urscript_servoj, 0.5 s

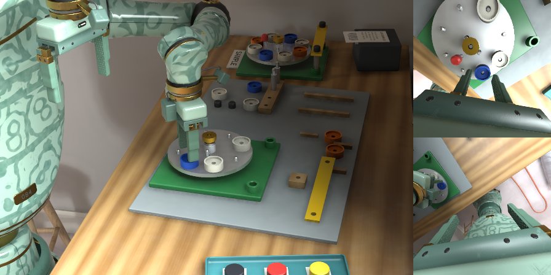R joints 137 12 -87 101 -90 113 -125, 349 12 294, 0 0 -100, 0 -100 0, 110. L joints 88 50 -73 123 131 -125 -10, 425 203 85, 0 0 -100, 82 -57 0, 45. Torso joints 265. Base. Camera 1135 -722 794, -50 70 -51, 82 57 -4
servoj([2.3975, 0.2019, -1.5103, 1.7713, -1.5672, 1.9798, -2.1868]) # right
rq_move(0) # right
servoj([1.5400, 0.8695, -1.2824, 2.1391, 2.2796, -2.1791, -0.1725]) # left
rq_move(151) # left
set_torso([0.265])
set_base([0.000, 0.000, 0.0000])

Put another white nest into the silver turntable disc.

servoj([2.3973, 0.2028, -1.5103, 1.7721, -1.5672, 1.9795, -2.1868]) # right
servoj([1.6165, 1.1710, -1.2287, 2.2645, 2.4446, -2.2106, -0.2891]) # left
rq_move(138) # left
